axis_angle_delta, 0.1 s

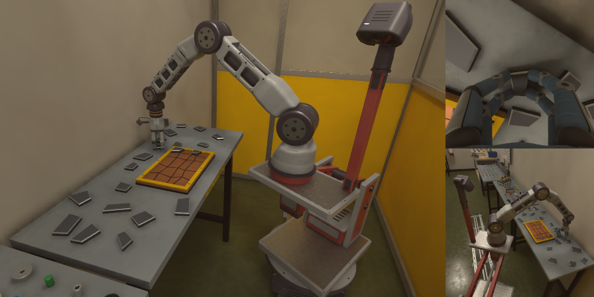R 545 -580 13, 1 0 -100, -48 -88 0, 26, tips 18 -22 146, 18 20 145, -18 17 145, -18 -18 145. Base. Camera 1051 476 546, -59 -68 -43, -76 65 2

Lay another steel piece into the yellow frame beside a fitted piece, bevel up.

position: -0.1 0.1 0.5; rotation: 0.14 0.98 -0.12 0.5; gripper: 1.1; thumb: 0.0 0.9 -0.3; index: 0.0 -1.3 -0.4; middle: 0.0 -0.9 -0.3; ring: 0.0 1.0 -0.3
base: 0.0 0.0 0.0
